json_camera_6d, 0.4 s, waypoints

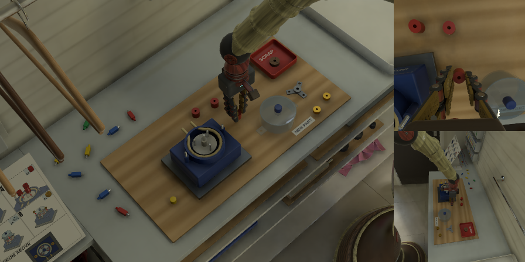R 117 -60 1802, 7 54 84, 82 -51 26, 22. Camera 1563, -7 -54 -84
{"arm": {"position": [0.117, -0.060, 1.802], "rotation": [-0.574, -0.667, 0.475, 0.816, -0.515, 0.263], "gripper": 0.022}}

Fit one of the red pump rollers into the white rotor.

{"arm": {"position": [0.090, -0.083, 1.696], "rotation": [-0.606, -0.646, 0.464, 0.792, -0.543, 0.278], "gripper": 0.016}}
